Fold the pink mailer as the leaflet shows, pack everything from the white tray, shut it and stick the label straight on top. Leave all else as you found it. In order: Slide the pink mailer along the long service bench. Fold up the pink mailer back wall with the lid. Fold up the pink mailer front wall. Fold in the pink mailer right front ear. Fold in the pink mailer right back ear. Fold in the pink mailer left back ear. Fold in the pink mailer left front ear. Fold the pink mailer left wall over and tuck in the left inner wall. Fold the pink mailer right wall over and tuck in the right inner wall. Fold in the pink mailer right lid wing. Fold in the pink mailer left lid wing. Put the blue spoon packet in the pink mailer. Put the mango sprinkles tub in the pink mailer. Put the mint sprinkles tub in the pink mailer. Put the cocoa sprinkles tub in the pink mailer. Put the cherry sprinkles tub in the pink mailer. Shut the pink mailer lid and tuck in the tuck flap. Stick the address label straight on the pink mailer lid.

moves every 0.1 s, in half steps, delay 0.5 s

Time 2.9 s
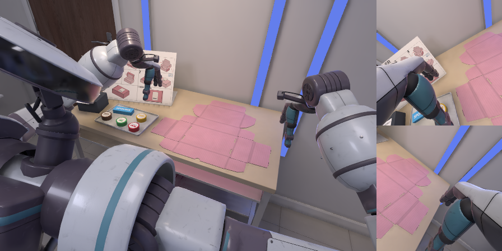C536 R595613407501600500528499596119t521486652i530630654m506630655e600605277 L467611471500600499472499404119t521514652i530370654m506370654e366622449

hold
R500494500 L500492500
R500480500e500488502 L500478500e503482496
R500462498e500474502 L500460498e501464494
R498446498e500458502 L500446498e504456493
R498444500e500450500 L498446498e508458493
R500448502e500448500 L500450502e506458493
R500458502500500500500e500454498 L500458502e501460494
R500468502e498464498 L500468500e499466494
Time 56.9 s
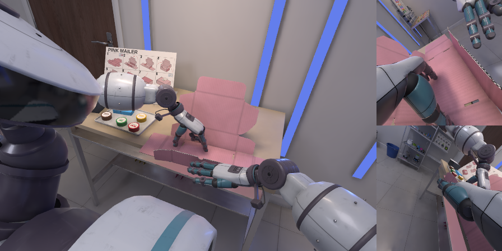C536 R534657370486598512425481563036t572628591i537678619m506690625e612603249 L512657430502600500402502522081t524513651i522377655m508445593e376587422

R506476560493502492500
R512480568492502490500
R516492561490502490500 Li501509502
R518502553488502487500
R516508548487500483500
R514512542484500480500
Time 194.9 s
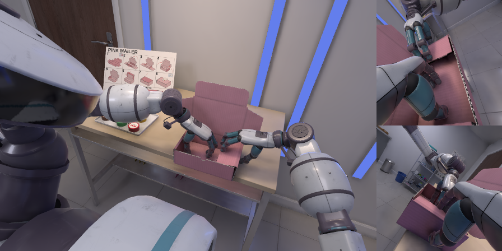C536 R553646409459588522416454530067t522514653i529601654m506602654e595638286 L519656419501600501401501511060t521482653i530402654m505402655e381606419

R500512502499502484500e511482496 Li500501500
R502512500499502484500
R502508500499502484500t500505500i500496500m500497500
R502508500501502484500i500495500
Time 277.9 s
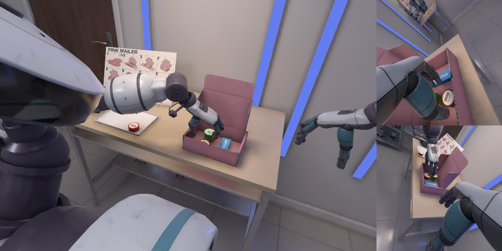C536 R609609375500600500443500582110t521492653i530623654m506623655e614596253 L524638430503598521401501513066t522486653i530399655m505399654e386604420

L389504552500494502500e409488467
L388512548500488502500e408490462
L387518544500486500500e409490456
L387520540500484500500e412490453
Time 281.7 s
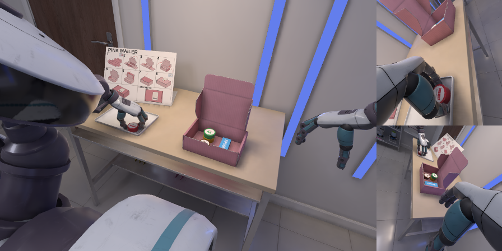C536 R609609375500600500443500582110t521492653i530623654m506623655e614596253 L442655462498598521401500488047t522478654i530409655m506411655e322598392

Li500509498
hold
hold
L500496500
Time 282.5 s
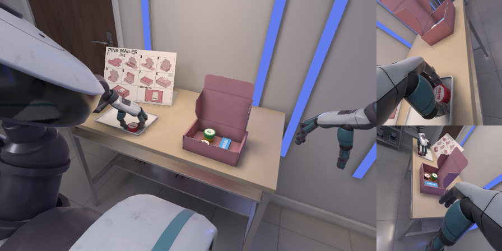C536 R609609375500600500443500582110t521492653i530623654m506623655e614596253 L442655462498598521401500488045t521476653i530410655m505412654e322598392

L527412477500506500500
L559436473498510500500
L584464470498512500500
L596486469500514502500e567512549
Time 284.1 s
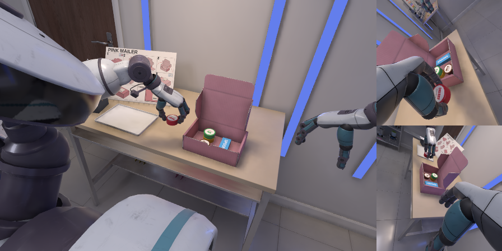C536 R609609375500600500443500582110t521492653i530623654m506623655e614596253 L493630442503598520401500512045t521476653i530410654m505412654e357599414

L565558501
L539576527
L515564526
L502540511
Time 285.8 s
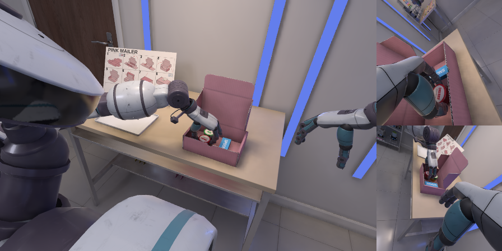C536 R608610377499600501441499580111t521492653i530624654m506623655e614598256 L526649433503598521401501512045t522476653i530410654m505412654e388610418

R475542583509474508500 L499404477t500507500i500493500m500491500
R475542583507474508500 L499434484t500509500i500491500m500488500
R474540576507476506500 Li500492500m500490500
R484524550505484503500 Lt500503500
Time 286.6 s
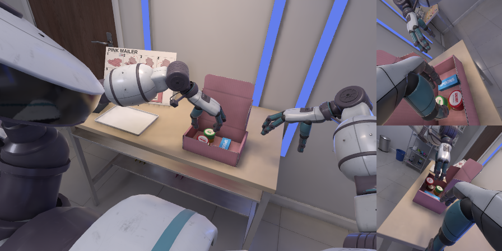C536 R598628413483598508414481548119t521486652i530630654m506630655e603614299 L526629430503598521401501512062t521484653i530402655m505402655e389601421

hold
hold
hold
R500498500
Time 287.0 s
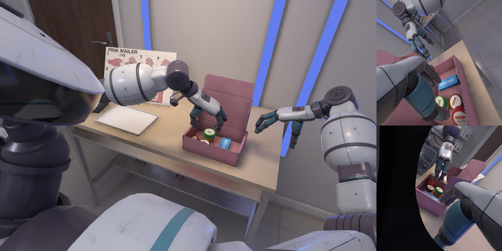C536 R595631420481598509411479541119t521486652i530630654m506630655e600615307 L526630430503598521401500512070t521488653i530397655m505397655e389601421

R502498502
hold
hold
hold
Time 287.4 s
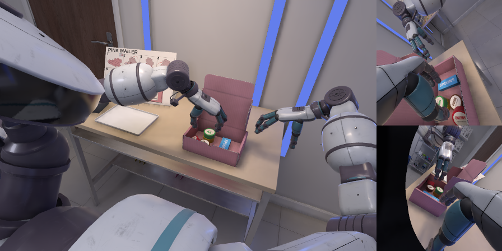C536 R595631420481598509411479542119t521486652i530630654m506630655e601614306 L526630430503598521401500512070t521487653i530397655m506396655e389601421

hold
hold
hold
hold
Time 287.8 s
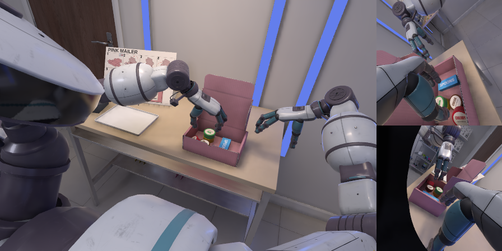C536 R596631420481598509412479542119t521486652i530630654m506630655e601614307 L526630430503598521401500512070t521487653i530397655m506396655e389601421

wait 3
R484506507 L511456498498508502500t500501500i500499500e517472508
R468512516 L523414499496514501500t500504500i500495500m500496500e536450514
R463516519 L529392498494516501500t500508500i500492500m500492500e548442514
R466518517 L529396498491516502500t500510500i500490500m500490500
R473526513 L528394502493516503500t500511500i500489500m500489500
R482534508 L527398508496514501500t500511500i500489500m500489500
R491532504 L526402522498512502500t500511500m500489500
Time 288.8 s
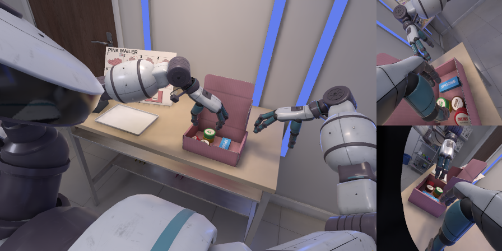C536 R593632421481598509412479542119t521486652i530630654m506630655e600615307 L528623430504598520401500516071t521488653i530397655m506396655e390599422

R498524502 L523404535498510502500t500510499i500491500m500489500e553440501
R500522500 L523410546500508500500t501508499i500492499m500491500e551440498
R500520500 L525418554500508500500i500494499e552442495
R500520500 L532446570500506500500e561450492
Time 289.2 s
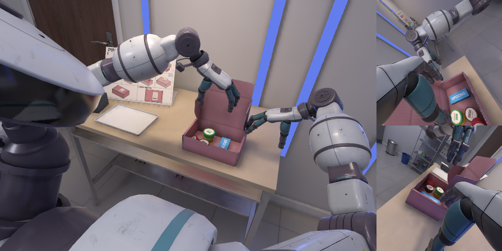C536 R587637424481598509411479542119t521486652i530630654m506630655e598618309 L534601430504599515404500528096t521500653i530384655m506384655e401587424

R500518502496500497500 L541476588t500501500
Rm500497501 L545508595500500502500
R498514502m500496501 L542530591495500503500
L530564563487500505500
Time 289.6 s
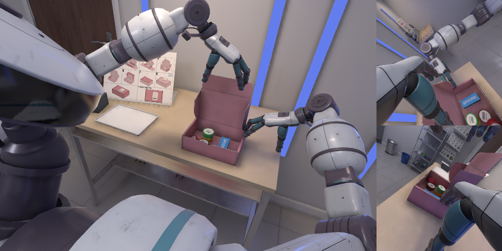C536 R586641425480598510412478541119t521486652i530630654m506632654e597620308 L539581438505599513406501535119t522512652i530371654m506371655e412575424

Rm500496502 L515586534482498508500
Rm500495502 L505566515486498507500
L501526506
Rm499494502
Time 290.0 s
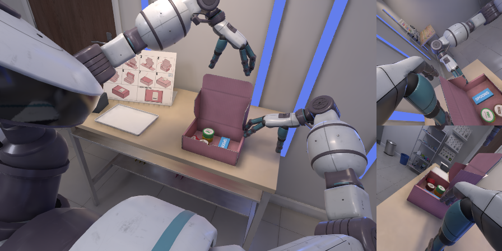C536 R586641425479597511412476541119t521486652i530630654m506633653e597621308 L547577456505599511407501537119t522514652i530370654m506370655e427567422

hold
hold
Rm500494502
L501504504
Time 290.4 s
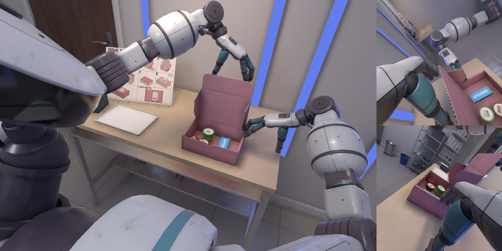C536 R586641425479597511412476541119t521486652i530630654m506632654e597621308 L550590462500600499407501537119t522514652i530370654m506370655e439570419

L503506505
L503506505
Rm500494502
Rm500493502
hold
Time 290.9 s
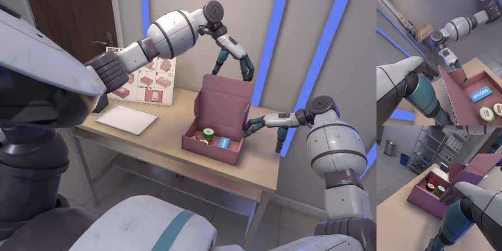C536 R586641425479597511412476541119t521486652i530630654m506632654e597621308 L550590462500600500407500537119t522514652i530370654m506370655e438570419

hold
Rm500493502
hold
hold
hold
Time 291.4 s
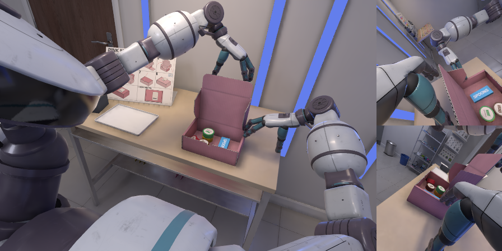C536 R586641425479597511412476541119t521486652i530630654m506631654e597621308 L550590462500600500407500537119t522514652i530370654m506370655e439571418

Rm500492502
hold
hold
hold
hold
hold
hold
Rm501492502
hold
hold
hold
hold
Rm500492502
hold
hold
hold
hold
hold
hold
hold
Rm500491502
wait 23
Rm500491501
hold
hold
hold
Rm500492502
hold
hold
Rm500492502
hold
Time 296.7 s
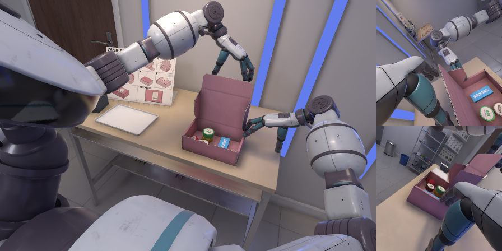C536 R586641425479597511412476541119t521486652i530630654m506630654e597621308 L550590462500600500407500537119t522514652i530370654m506370655e439571418

hold
hold
Rm500492502
hold
hold
hold
hold
Rm501493503
hold
hold
hold
Rm500492501
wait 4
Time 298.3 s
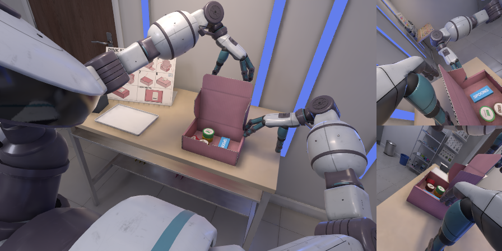C536 R586641425479597511412476541119t521486652i530630654m506631655e597621308 L550590462500600500407500537119t522514652i530370654m506370655e439571418

hold
Rm500493501
hold
hold
hold
Rm500493502
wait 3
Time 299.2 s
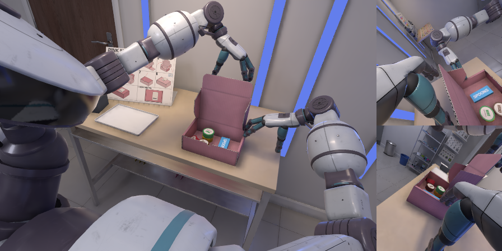C536 R586641425479597511412476541119t521486652i530630654m506630654e597621308 L550590462500600500407500537119t522514652i530370654m506370655e439571418

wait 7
L497456504t500497501i500501501m500502500e501468496
L491416496502500498500t500494502i500505501m500505500e496448499
L478414467507500497500t500491501i500507501m500508500e459468510
L466452436511498496500t500489501i500509501m500510500e421504524
L459486420513496495500t499490500i500510500m500511500e398526528
L460510410514496493500t499490500i500510500m500511500
L470546416509496496500t500491500i500510500m500511500
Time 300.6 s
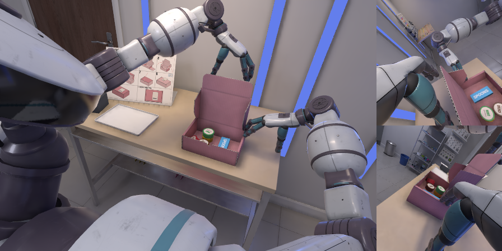C536 R586641425478597511412476541119t521486652i530630654m506631654e597621308 L550584462501600500407500537119t522512652i530372654m506371655e439568418

L482574431502494498500t500490500i500510500m500510500
L489596445498492500500t500491500i500510500m500510500
Rm501493502 L491600453498492498500t500497500i500501500m500501500e455558501
L494600468499492494500t500503500i500499500m500501500e453558498
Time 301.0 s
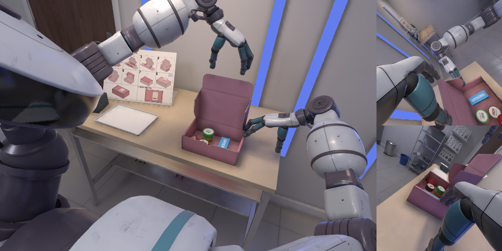C536 R586641425479597511412476541119t521486652i530630654m506630654e597621308 L542574448504599510406500535095t521499654i530385655m506383655e425566422

L495600483500492490500t500501500i500502500m500503500
L495604493501492486500t500498500m500504500
L498604502502492482500
L499606506501494484500t500497500
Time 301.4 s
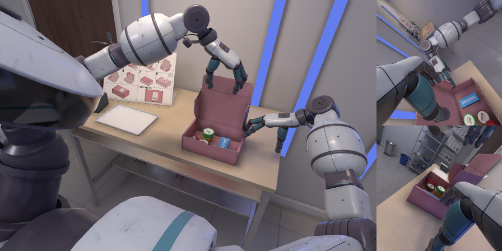C536 R586641425479597511412476541119t521486652i530630654m506630654e597621308 L538590434505599514404500530071t521488654i530397655m506396655e411577424

L499606506503496486500t500497499i500502499m500502499e463568482
L499608506502498492500t501489499i500508499m500504499e471558484
L501604506t500500499i500499500m500499500e481554484
L501572506t500502500i500497500e492536488
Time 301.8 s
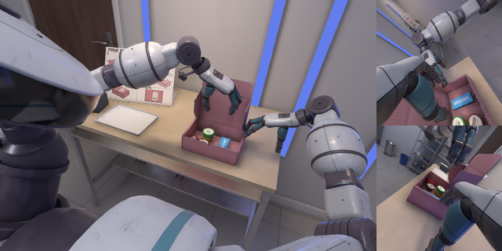C536 R586641425479597511412476541119t521486652i530630654m506630655e597621308 L537611430512598516403508523069t521488654i530398655m506398655e401591424

L501526504
Li500499500
hold
Rm500493501
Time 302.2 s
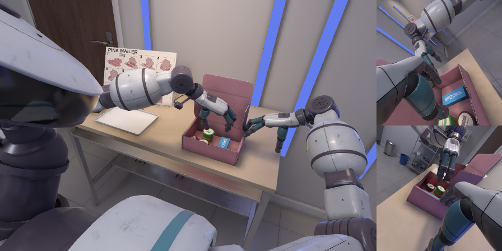C536 R586641425479597511412476541119t521486652i530630654m506630655e597621308 L537633431519597518403515521058t522481653i530403654m506401654e393606420

hold
hold
hold
hold
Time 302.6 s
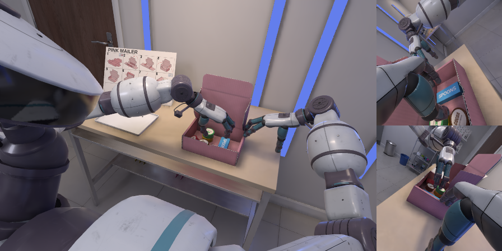C536 R586641425479597511412476541119t521486652i530630654m506630655e597621308 L537639431519597518403515521066t522485653i530399654m506398654e392611418

Rm500493502
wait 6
L498530498
L497556495
L498554498
Rm500492502 L500530502
L502518502
L502518500
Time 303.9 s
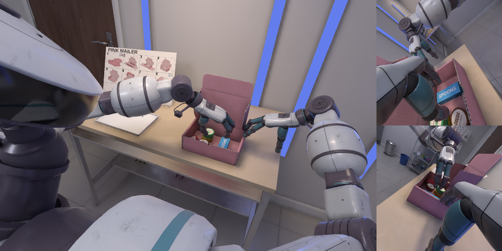C536 R586641425479597511412476541119t521486652i530630654m506631654e597621308 L537639431519597518403515521066t521485653i530399655m506398654e392611419

hold
hold
L501514504
Rm501493502
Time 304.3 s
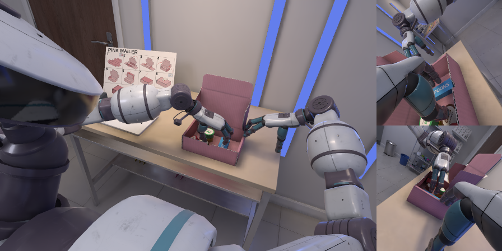C536 R586641425479597511412476541119t521486652i530630654m506630654e597621308 L537648430519597518403515521066t522485653i530399655m506398654e391615417

Lt502501501
L502514502
L506514499
L511514498
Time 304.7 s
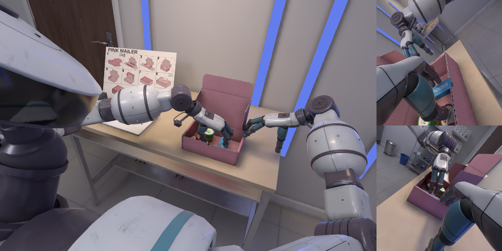C536 R586641425479597511412476541119t521486652i530630654m505630655e597621308 L537649430518597518403515521066t520485653i530399655m506398654e391616417

L513512497t503501500
L515512495t503499500
L515512495t504497500
Rm501494501 L513512495t505495500
L513510495t505494500
L513510495t505494500
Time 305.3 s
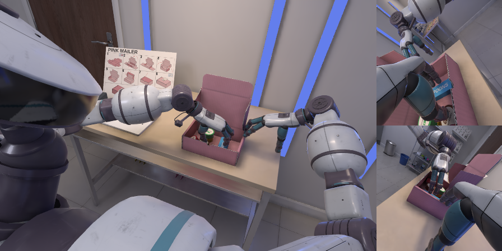C536 R586641425479597511412476542119t521486652i530630654m505630655e597621308 L537648430518597518403514521068t520487654i530399655m506398654e392616417

L515510495t505494500
L513510495e504502499
hold
L502500500t501501501
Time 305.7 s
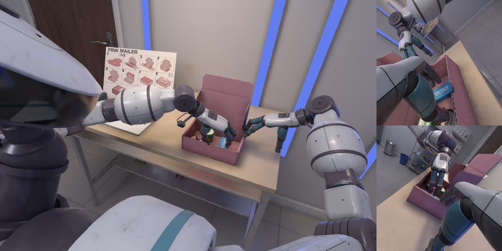C536 R586641425479597511412476541119t521486652i530630654m506630655e597621308 L540648429518597518403514521070t520489653i530399655m506398654e395616417

L500480502t499502501
L498458502t498503500
L487442503t497503500
Rm500493502 L479444504
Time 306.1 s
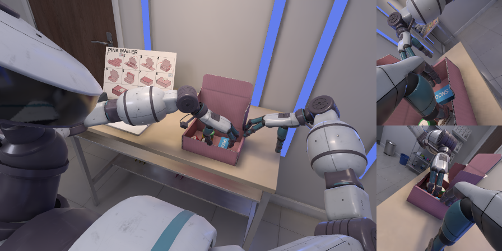C536 R586641425479597511412476542119t521486652i530630654m506631654e597621308 L542649427518597518403514521062t524481653i530399655m506398654e397616417

L485468503
L495492503
hold
hold
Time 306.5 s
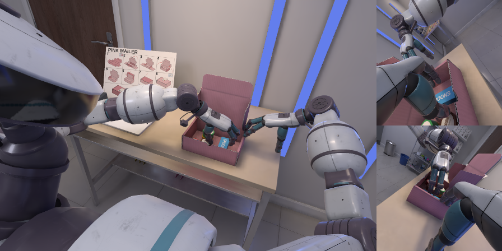C536 R586641425479597511412476541119t521486652i530630654m506631654e597621308 L542645427519597518403515521064t524483654i530399655m506398654e396614418

hold
hold
hold
hold
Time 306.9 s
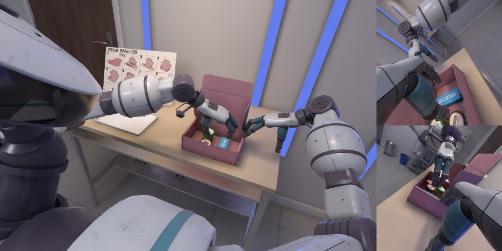C536 R586641425479597511412476541119t521486652i530630654m506630654e597621308 L539637427519597518403516521066t522485654i530399655m506398654e394611419

Rm500492502
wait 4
L475486511489508504500
L446470522480516510500
L431468528477518512500
L427482526480516510500e467480503
L425496525481514510500e463488500
L425500527484514509500e464494499
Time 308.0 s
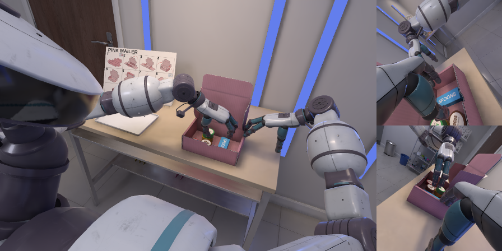C536 R586641425479597511412476541119t521486652i530630654m506631654e597621308 L539637427519597518403515521066t522485654i530399655m506398654e394611419

L425504525484514509500e466500495
L425508525484512509500e466498495
L430522524486508507500e463502492
L436534521491504506500
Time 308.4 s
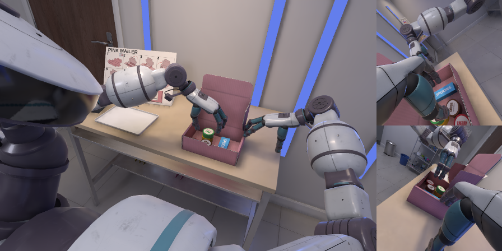C536 R586641425479597511412476541119t521486652i530630654m506630655e597621308 L526631431514599502405513530066t522485654i530399655m506398654e388607419

L460526514
L486510507500502502500
hold
hold
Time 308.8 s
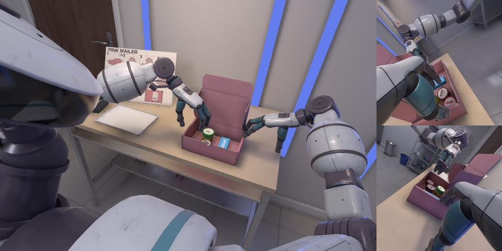C536 R586641425479597511412476541119t521486652i530630654m506630655e597621308 L510631436508599490408511538066t522485654i530399655m506398654e380606419

Rm500492501
Lm500488500
Lm500486501
Lm500486501
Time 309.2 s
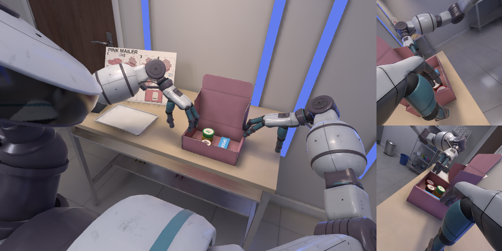C536 R586641425479597511412476541119t521486652i530630654m506630655e597621308 L500636438506599487409511539066t522485654i530399655m506398654e375607417

Lm500486500
Lm500486499
Lm500486498
Lm500486498
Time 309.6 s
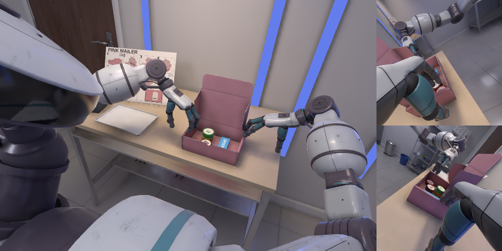C536 R586641425479597511412476541119t521486652i530630654m506630654e597621308 L500636438506599487409511540067t522485654i530399655m506395655e375607417

Rm500493502 Lm500486497
Lm500486496
Lm500486495
Lm500486495
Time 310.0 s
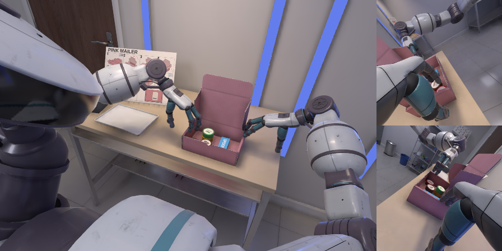C536 R586641425479597511412476541119t521486652i530630654m506630654e597621308 L500636438506599487409511540078t522485654i530399655m506375655e375607417

Lm500487494
Lm500489495
Lm500492497
Lm500495498
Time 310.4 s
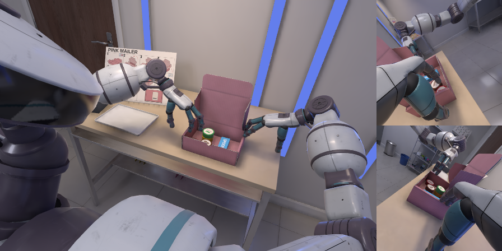C536 R586641425479597511412476541119t521486652i530630654m506630654e597621308 L500636438506599487409511540087t522485654i530399655m506357652e375607417

Lm500495498
Rm500492503 Lm500495498
hold
Lm500496499
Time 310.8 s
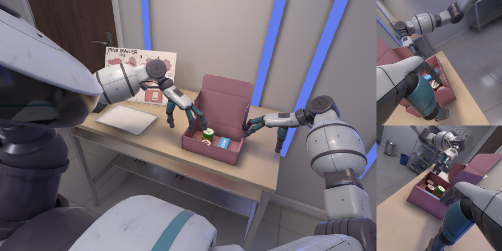C536 R586641425479597511412476541119t521486652i530630654m506631654e597621308 L500636438506599487409511540095t522485654i530399655m506340645e375607417

Rm500492502 Lm500496498
Lm500496498
Rm500492501 Lm500496498
hold
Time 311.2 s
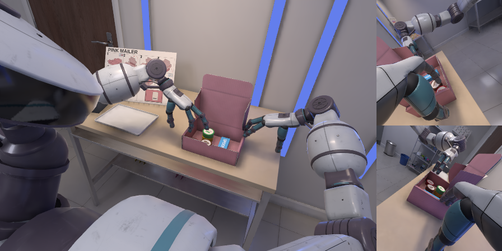C536 R586641425479597511412476541119t521486652i530630654m506631655e597621308 L500636438506599487409511540099t522485654i530399655m506332642e375607417

L502516502
L504534503
L505546503
L505546503
L498544502
L488542498500498500500
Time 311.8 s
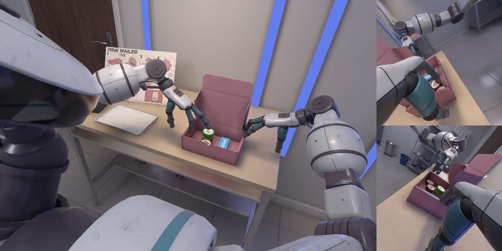C536 R586641425479597511412476541119t521486652i530630654m506630655e597621308 L500636438506599487409511540103t522485654i530399655m506325639e375607417

L486532497
L492524498
L498518500e496500499
L502514502
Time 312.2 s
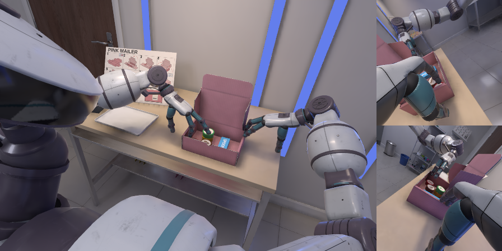C536 R586641425479597511412476541119t521486652i530630654m506630655e597621308 L501644438506599486409511540103t522485654i530399655m506325639e375611416

L501508504
L502508502
hold
L502508502
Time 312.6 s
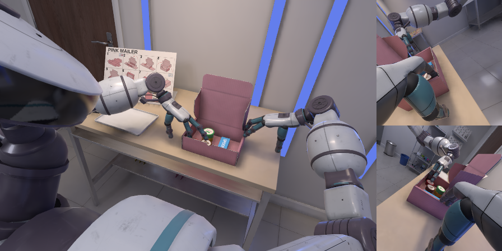C536 R586641425479597511412476541119t521486652i530630654m506630654e597621308 L499651437506599487409511539103t522485654i530399655m506325639e373615414

Rm501493501
hold
L503510505
L505510507
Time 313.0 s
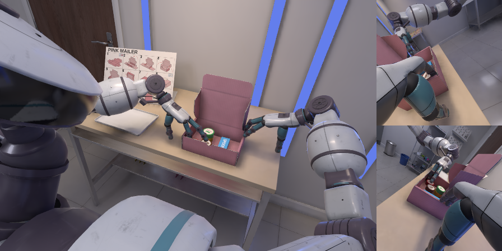C536 R586641425479597511412476541119t521486652i530630654m505630654e597621308 L499652437506599486409511539103t522485654i530399654m506325639e372614414

L507512508
L507514508
Rm501493502 L506516509
L508518510
L510520510
L510520510
